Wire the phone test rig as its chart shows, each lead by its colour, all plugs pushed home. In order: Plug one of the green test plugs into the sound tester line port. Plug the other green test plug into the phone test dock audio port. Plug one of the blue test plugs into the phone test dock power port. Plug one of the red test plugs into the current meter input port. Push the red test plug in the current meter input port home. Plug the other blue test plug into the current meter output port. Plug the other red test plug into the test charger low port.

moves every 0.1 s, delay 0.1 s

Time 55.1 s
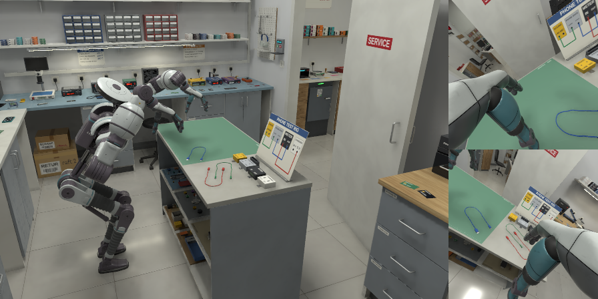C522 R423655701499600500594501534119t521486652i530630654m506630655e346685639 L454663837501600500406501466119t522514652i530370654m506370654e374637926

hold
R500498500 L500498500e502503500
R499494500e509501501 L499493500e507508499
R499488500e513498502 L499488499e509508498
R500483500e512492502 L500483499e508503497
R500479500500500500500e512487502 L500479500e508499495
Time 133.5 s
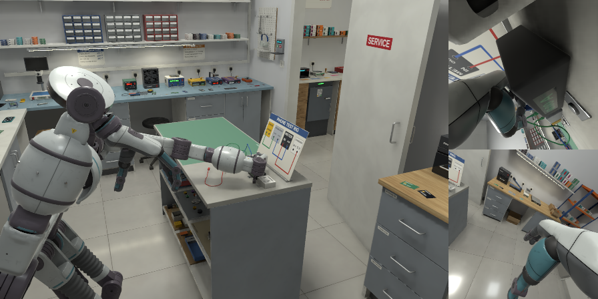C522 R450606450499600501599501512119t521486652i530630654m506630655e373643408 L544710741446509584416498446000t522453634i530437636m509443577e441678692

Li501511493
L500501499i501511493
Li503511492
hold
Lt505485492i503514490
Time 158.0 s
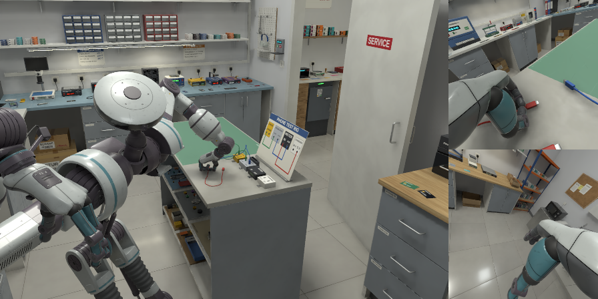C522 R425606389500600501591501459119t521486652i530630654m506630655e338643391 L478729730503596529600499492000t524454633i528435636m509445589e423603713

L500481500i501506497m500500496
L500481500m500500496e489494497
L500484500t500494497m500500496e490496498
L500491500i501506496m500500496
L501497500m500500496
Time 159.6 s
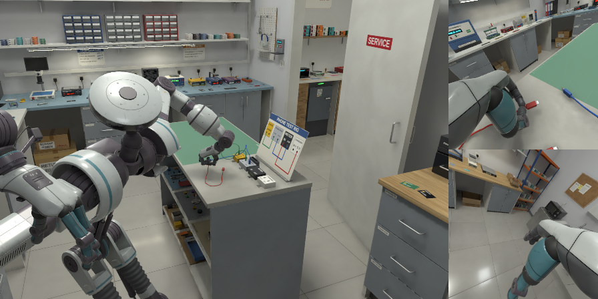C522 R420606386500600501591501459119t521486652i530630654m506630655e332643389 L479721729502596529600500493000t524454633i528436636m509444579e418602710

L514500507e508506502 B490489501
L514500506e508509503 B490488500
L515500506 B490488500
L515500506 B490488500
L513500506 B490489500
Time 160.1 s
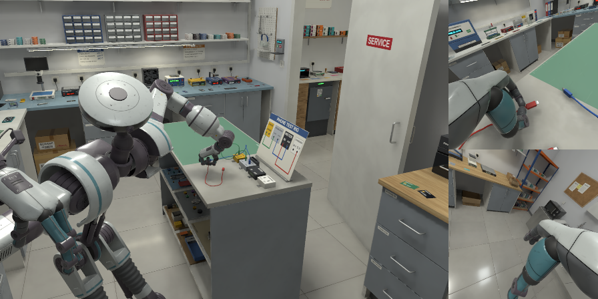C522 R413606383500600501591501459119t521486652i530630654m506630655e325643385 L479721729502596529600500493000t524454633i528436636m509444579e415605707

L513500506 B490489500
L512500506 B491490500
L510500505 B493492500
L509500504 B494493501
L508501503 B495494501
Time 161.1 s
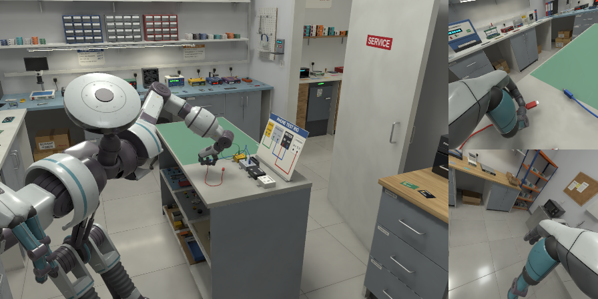C522 R405606379500600501591500459119t521486652i530630654m506630655e318643382 L478721730503596529600499493000t524454633i528436636m509444579e413607705

hold
hold
hold
hold
hold
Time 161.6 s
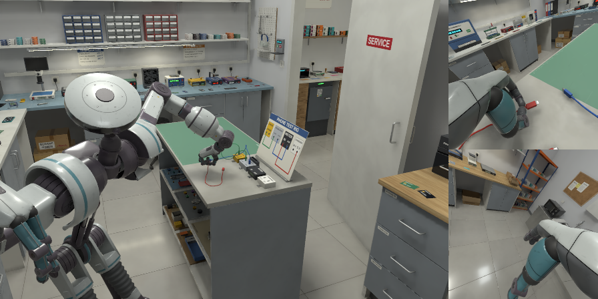C522 R405606379500600501591501459119t521486652i530630654m506630655e318643382 L478721730503596529600499493000t524454633i528436636m509444579e413607705

L503490497499497500500
L507481494497493500500
L510477494493486499500t501493497
L512478495490480499500t501492496i502507495
L514480496488476498500t501491496i502509495e511501500
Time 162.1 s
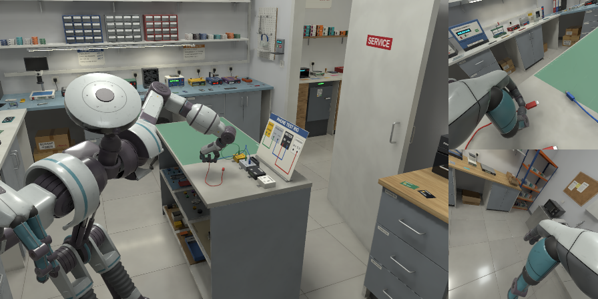C522 R405606379500600501591501459119t521486652i530630654m506630655e318643382 L481713727500597523600499508000t524454633i528436636m509444579e413608705

L515483497488475497500t501490495i502510494e514493498
L515484498489475496500t501489494i501511493e512492497
L514485498489476495500t502487494i502512492
L513486498489476494500
L513487499489475493500t502488494
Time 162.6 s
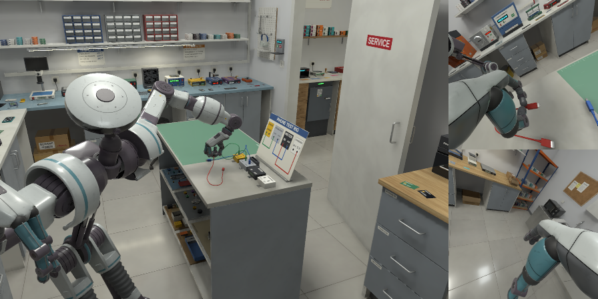C522 R406606379500600501591501459119t521486652i530630654m506630655e318643382 L489704724501600502586499550000t523453633i530435636m509444579e417607704

L513489499490475492500t503488494
L513490499491476491500e483507502
L513490498492476490500e478507502
L513489498493475489500e475504501
L512490498494475488500e472504501
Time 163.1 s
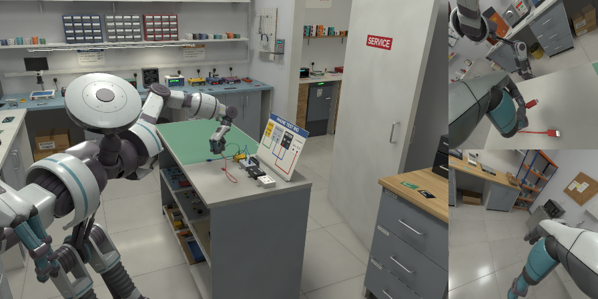C522 R406606379500600501591501459119t521486652i530630654m506630655e318643382 L497698723518598490556499583000t523453634i528436636m509444579e409609705

L512491497494475488500e468505500
L513492497495475488500e464505498
L513492497497475487500
L513492496498476487500
L513492496499476486500
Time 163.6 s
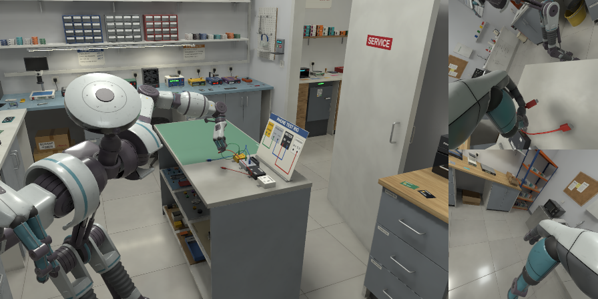C522 R406606379500600501591501459119t521486652i530630654m506630655e318643382 L505692722543590498509498600000t523453634i528436636m509444579e392611704

L514492495500475486500
L513493496500475487500e461506492
L514494495502475487500
L515495495503476487500
L516494495504476487500
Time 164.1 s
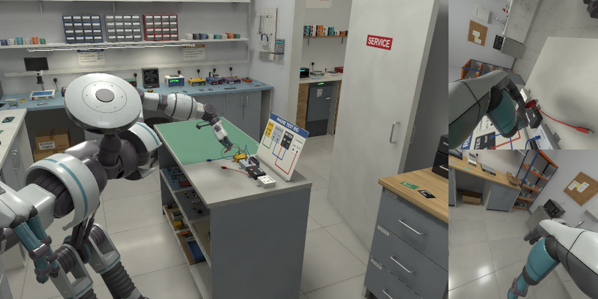C522 R405605379500600501591501459119t521486652i530630654m506630655e318643382 L514688720558578523464500593000t523453634i528436636m509444579e375610700

L516495495505475488500
L516495495507475488500
L517494494508475489500
L517494494508477490500
L517495495508478491500
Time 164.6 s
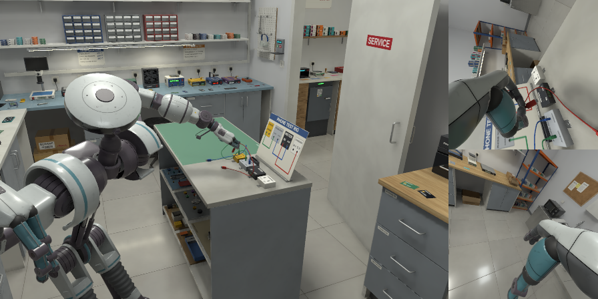C522 R405605379500600501591501459119t521486652i530630654m506630655e318643382 L522685720555565553430501571000t523453634i528436636m509444579e378593696

L518497496509478492500e545462495
L520497496510476493500e554470497
L520498497511475494500e562478498
L520499497512475494500e565489499
L521499497512475495500e564504503
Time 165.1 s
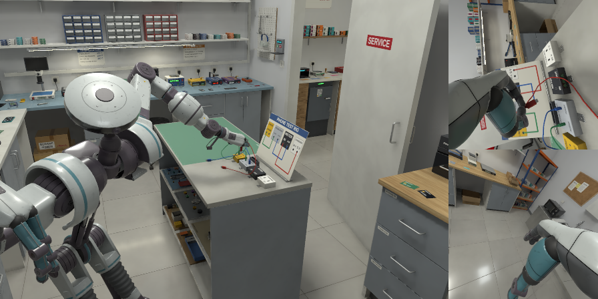C522 R405606379500600501591501459119t521486652i530630654m506630655e318643382 L532682719530547583405504532000t523453634i528436636m509444579e406579694

L521500497512474497500
L522500498512474498500
L523501499512474499500
L524502500513474501500
L524503501512474502500
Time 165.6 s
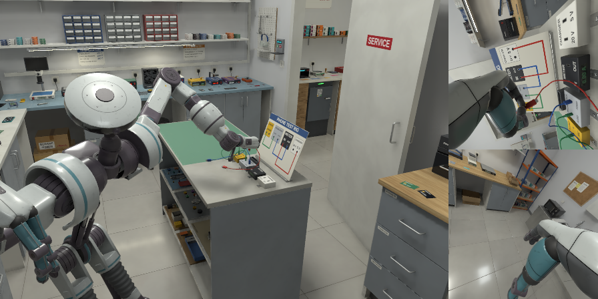C522 R405606379500600501591501459119t521486652i530630654m506630655e318643382 L542681720489529595401505487000t523453634i528436636m509444579e437595698

L521506501510479502500
L518506502507487502500
L511504502504494501500
L504501501502498500500t502490495i502510494
Lt502491496i502509495
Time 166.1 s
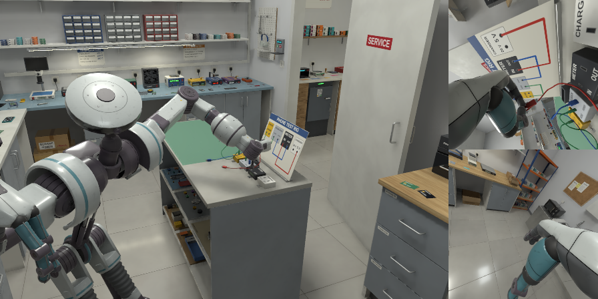C522 R406606379500600501591501459119t521486652i530630654m506630655e318643382 L549683721467519593406505466000t523453634i528436636m509444579e451612698

Lt502494497i501506496
hold
hold
hold
hold
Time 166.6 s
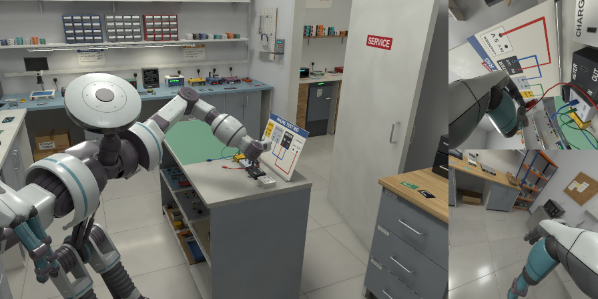C522 R406606379500600501591501459119t521486652i530630654m506630655e318643382 L549683721468519593406505466000t523453634i528436636m509444579e451612698

hold
L500507501501497503500t502493497i502507496
L501516502503495506500t502490495i502510494
L503530504504493508500t502488494i502511493
L504537505505492509500
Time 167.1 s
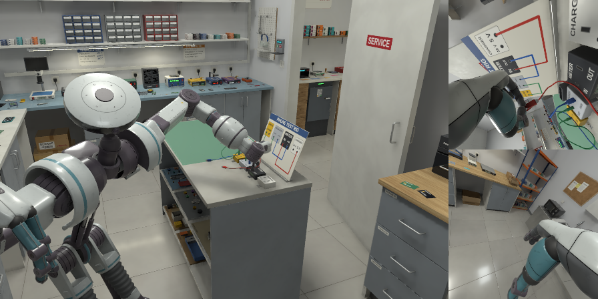C522 R405606379500600501591501459119t521486652i530630654m506630655e318643382 L549687721462515592408501462000t524453634i529436636m509444579e456620698

L502535503504494508500
L501526501503496505500t502486492i501513491
L499512500t503484491i502515490
L499504499t502487493i501512492m500500499
Lt502488494i501512493
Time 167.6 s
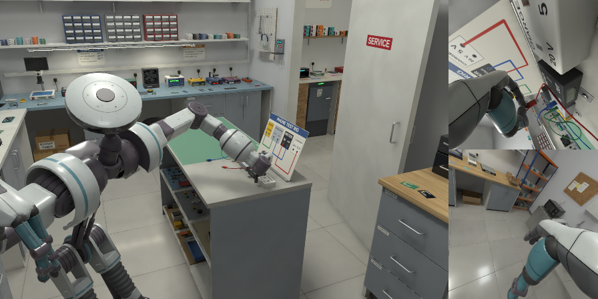C522 R406606379500600501591501459119t521486652i530630654m506630655e318643382 L549700722454506588411495454000t523453634i528436636m509444579e462632696

Lt502489494i502511493
L500502501
L500510500m500500501
L500518499
L500521499
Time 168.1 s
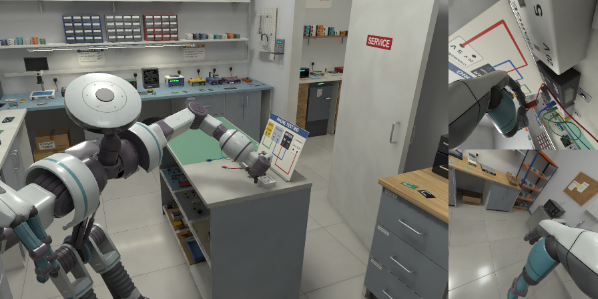C522 R405606379500600501591501459119t521486652i530630654m506630655e318643382 L549702722454506588411495454000t524453634i531437636m509444578e462634696

L500519499
L500511500
hold
hold
hold
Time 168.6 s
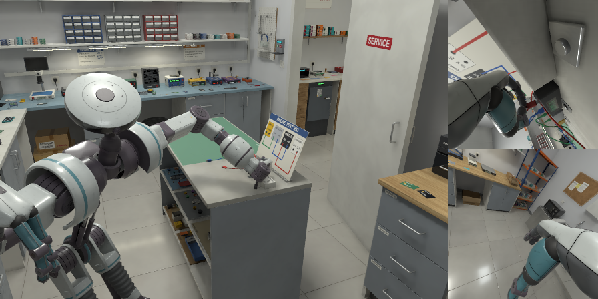C522 R406606379500600501591501459119t521486652i530630654m506630655e318643382 L549709722454506588411495454000t524453634i531437636m509444579e464637695

hold
L502502502
L503503503
L502503502
L501503501
